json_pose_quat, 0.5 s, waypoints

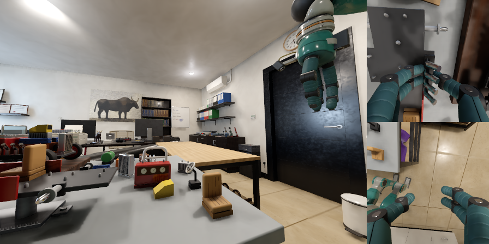R 392 -348 216, 0 0 -100, 35 -94 0, 48, tips 0 -33 145, 12 32 147, -12 32 147. L 474 397 95, 0 1 -100, 98 18 0, 13, tips 0 16 145, 12 -14 147, -12 -14 146. Base. Camera 178 -14 155, 99 -16 7, -16 -99 0
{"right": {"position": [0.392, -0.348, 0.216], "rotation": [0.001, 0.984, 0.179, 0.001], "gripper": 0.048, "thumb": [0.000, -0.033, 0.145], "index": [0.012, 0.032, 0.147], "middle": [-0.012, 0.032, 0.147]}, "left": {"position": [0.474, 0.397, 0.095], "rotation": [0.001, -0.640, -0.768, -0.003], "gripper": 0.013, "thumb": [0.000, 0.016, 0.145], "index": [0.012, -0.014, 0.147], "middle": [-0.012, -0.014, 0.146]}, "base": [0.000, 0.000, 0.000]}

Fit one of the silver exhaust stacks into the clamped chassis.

{"right": {"position": [0.393, -0.349, 0.217], "index": [0.012, 0.031, 0.147], "middle": [-0.012, 0.031, 0.147]}, "left": {"position": [0.474, 0.396, 0.078], "rotation": [0.012, -0.634, -0.773, 0.004], "gripper": 0.001, "thumb": [0.000, 0.002, 0.139], "index": [0.012, -0.002, 0.142], "middle": [-0.012, -0.003, 0.142]}}
